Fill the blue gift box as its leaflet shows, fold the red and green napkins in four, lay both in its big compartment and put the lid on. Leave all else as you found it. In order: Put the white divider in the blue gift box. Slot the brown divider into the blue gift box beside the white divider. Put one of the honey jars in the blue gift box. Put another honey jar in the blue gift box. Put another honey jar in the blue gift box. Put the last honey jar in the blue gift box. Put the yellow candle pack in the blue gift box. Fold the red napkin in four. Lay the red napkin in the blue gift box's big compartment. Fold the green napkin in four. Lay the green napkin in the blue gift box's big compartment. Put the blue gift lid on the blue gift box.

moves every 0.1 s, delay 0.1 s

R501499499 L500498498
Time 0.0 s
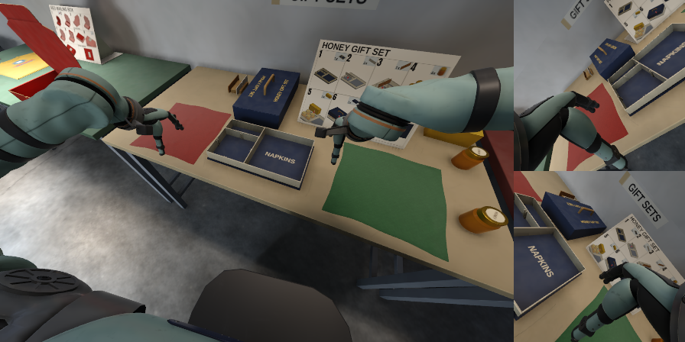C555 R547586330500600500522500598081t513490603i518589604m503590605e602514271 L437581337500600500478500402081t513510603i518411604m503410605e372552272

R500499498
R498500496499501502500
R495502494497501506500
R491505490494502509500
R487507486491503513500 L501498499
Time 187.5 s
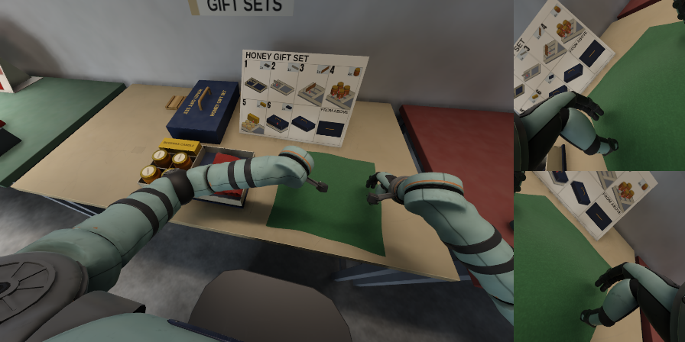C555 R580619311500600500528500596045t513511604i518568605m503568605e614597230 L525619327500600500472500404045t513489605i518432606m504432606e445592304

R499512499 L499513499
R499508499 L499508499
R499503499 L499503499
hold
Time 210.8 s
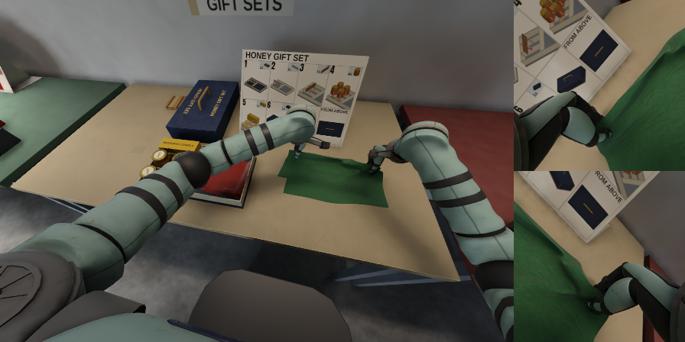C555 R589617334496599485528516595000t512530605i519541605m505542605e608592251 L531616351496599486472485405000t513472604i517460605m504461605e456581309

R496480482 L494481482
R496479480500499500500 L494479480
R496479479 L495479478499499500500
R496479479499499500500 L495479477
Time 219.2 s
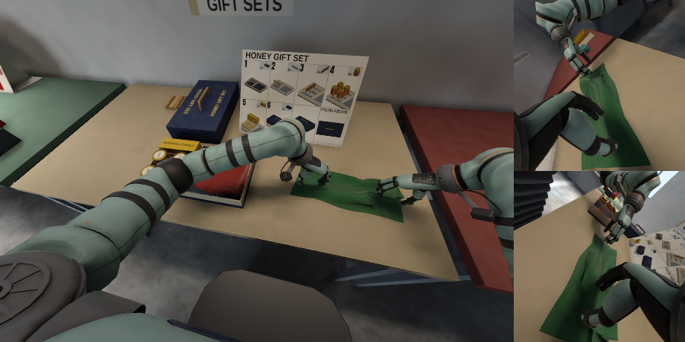C555 R592615306501600498413502549046t513510604i517568605m504569605e614597230 L536615320498600499400498505046t513490604i518432605m504431605e444585309

R496501493501486501500e500498504 L496501492500514498500
R497500495501490501500 L497500494501510499500
R498499497500495500500 L498500496500505500500
L499499499500502500500
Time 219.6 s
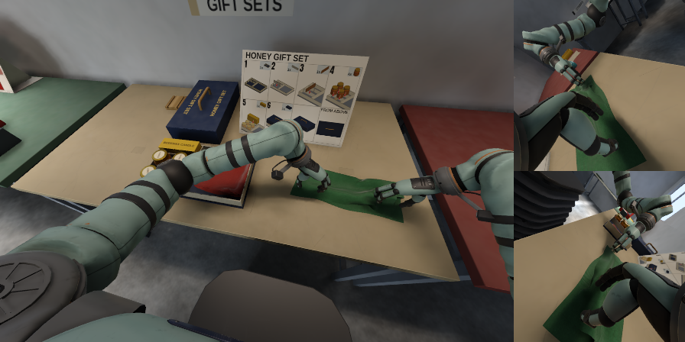C555 R590616303499600500404499530046t513510604i517568605m504569605e614596231 L535616317500600500404500527046t513490604i518432605m504431605e444586308

hold
hold
R498507499 L506505497500503500500
R496515498 L511511496499507500500
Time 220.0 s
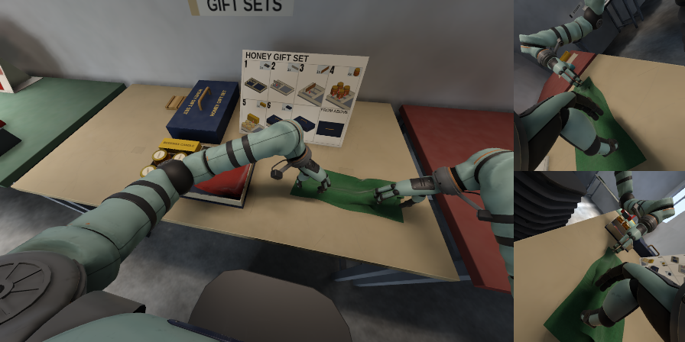C555 R590616303500600500404500528046t513510604i517568605m504569605e614596231 L535616317500600500404500529046t513490604i518432605m504431605e444586308

R497517498 L509515498500506500500
R498515499 L505517499500503500500
R498511499 L501514499
R499507499 L499510499
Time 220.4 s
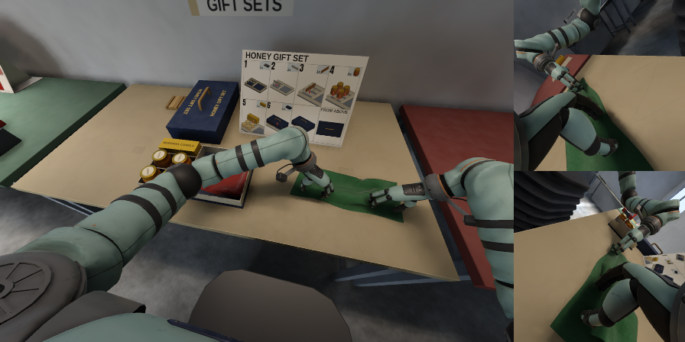C555 R589623303499600500404499528046t513510604i517568605m504569605e611600230 L539623316500600499407500536046t513490604i518432605m504431605e449589306

hold
R499502499500500499500
L499503500
Ri501501500 Li500499501
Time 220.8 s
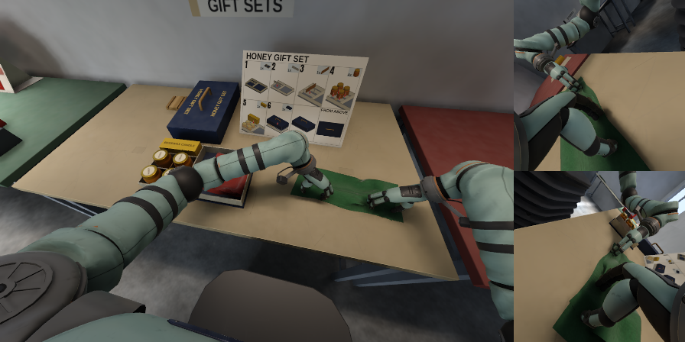C554 R589625303500600500404500529046t512510604i517568605m504568605e611601230 L540625316500600500407500536046t512490604i518432605m503431605e450590306

Rt501502501i501500500 Lt501499501i500500501
R499502500t500506500i500495500m500495500 L500503499t501494500i500505500m500505500
R497502500i500495500 L502502499
R496502501t500505500i500495500 L503502498t501495500i500505500
R496501501t501505500i500495500m500496500 L503502498t500495500i500505500m500505500
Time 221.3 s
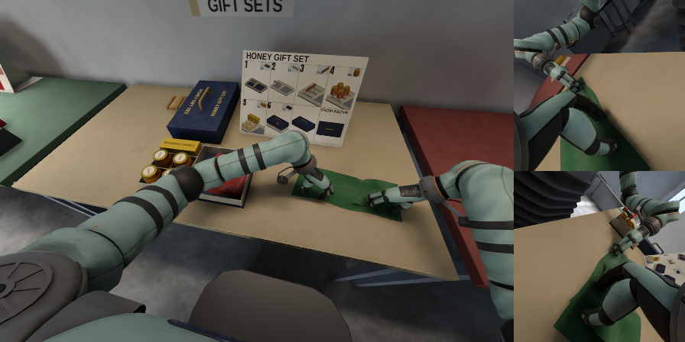C554 R589625303500600500404500529039t512513604i517565605m504565605e611601231 L541625316500600500407500536040t512488604i518436605m504435605e451590306

R495501501i500495500m500496500 L503502498i500505500
R495501501t500504500i500495500m500496501 L504502498t500495500i500505500m500504500
R495502501t500504500i500496500m500496501 L504502498i500505500m500504500
R495501501t500505500i500496500m500496501 L503502498t501495500i500504500m500504500
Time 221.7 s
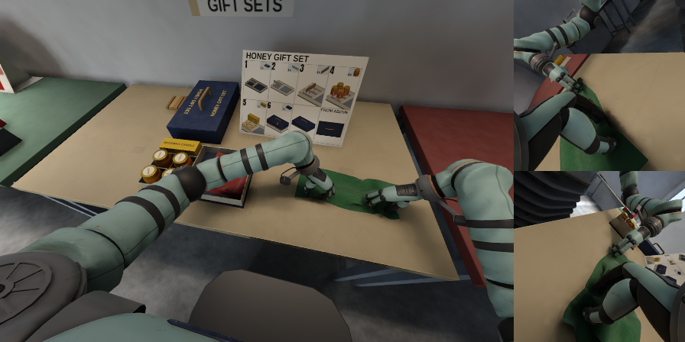C554 R587625304500600500404500528032t512515604i517559605m504560605e610601231 L542625315500600500407500536034t512486604i517441605m504439605e452589306

R495501501i500496500m500496500 L503502498t501495500i500504500m500504500
R495502501t500505500i500496500m500496500 L504502497t501495500i500504500m500504500
R495502501t500506500i500497501m500496501 L504502497t501494500i500504501m500504501
R494502501i500497501m500496501 L504502498t501494500i500504501m500504501
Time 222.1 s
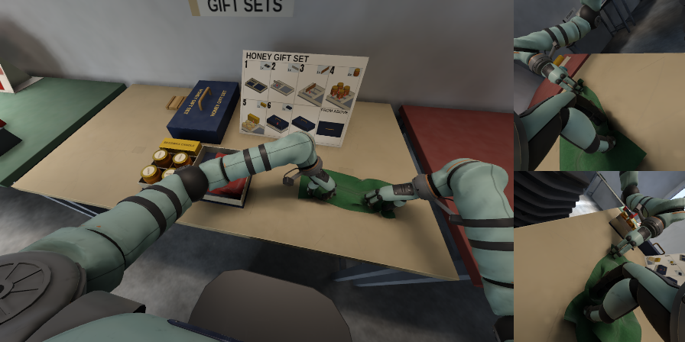C554 R585625304500600500404500529024t512517605i517553605m504554605e610602232 L544625314500600500407500536026t512485605i517447605m504444605e454589306

R494502501t501507500i500496501m500496501 L504502498t501494500i500504500m500504500
R495502501t501507500i500495500m500496500 L504502498t501493500i500505500m500505500
R496503501t501508500i501495500m500495500 Li501505500m500505500
Rt501508499i501495500m500495500 L501502499t501492499
